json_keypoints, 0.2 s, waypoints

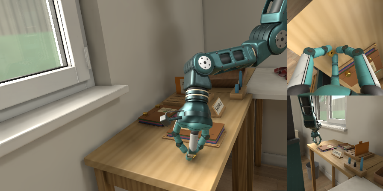R 484 238 23, 19 -11 -98, -2 -99 11, 17, tips 0 -20 152, 10 6 149, -16 9 151. Base. Camera 509 811 374, 14 -95 -28, -99 -11 -12
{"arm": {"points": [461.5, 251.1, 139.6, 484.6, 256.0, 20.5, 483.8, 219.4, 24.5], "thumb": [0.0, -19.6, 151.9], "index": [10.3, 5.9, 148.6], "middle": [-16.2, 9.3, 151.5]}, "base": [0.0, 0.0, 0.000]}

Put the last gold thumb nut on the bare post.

{"arm": {"points": [478.2, 241.7, 140.9, 485.1, 248.3, 20.7, 484.9, 226.5, 21.5], "thumb": [0.0, -11.8, 148.7], "index": [8.5, 5.2, 147.3], "middle": [-7.6, 4.6, 146.6]}, "base": [-0.4, 0.0, 0.000]}
